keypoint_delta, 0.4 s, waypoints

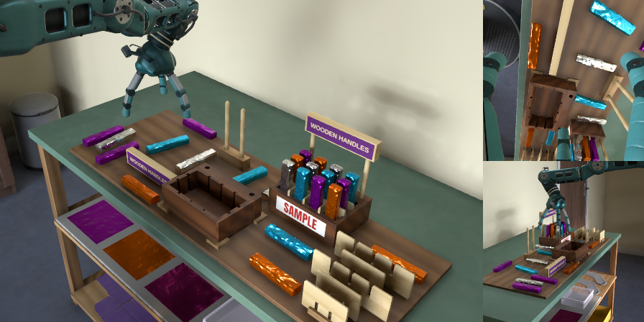R -193 596 1167, 0 100 0, 87 0 49, 148, tips 0 -84 153, 73 42 153, -73 42 153. Base. Camera 834, 1 55 84, 100 -2 0

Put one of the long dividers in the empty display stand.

R632516441551531528506453576
